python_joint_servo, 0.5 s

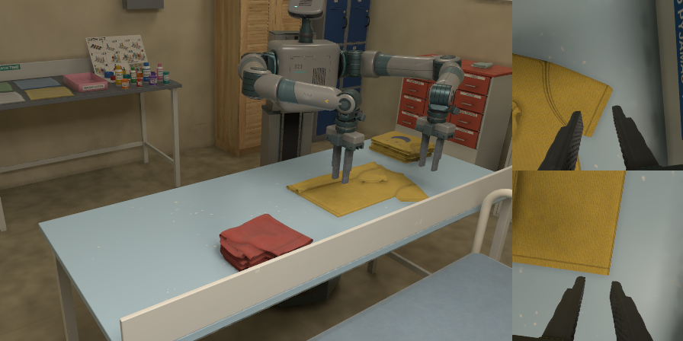R joints 94 19 -95 66 95 -88 -63, 746 -123 136, 0 0 -100, 94 34 0, 34. L joints 97 34 -100 79 -83 84 -26, 711 239 135, 1 0 -100, 94 34 0, 40. Torso joints 665. Base. Camera 2082 -823 779, -88 27 -39, 28 96 3
right.servo_j([1.640, 0.328, -1.658, 1.148, 1.654, -1.534, -1.100])
right.gripper.move(0.034)
left.servo_j([1.699, 0.591, -1.754, 1.382, -1.451, 1.472, -0.453])
left.gripper.move(0.040)
torso.move(0.665)
base.move(0.000, 0.000, 0.000)

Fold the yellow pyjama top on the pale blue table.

right.servo_j([1.533, 0.310, -1.703, 1.121, 1.597, -1.420, -1.104])
left.servo_j([1.582, 0.588, -1.785, 1.371, -1.524, 1.360, -0.451])
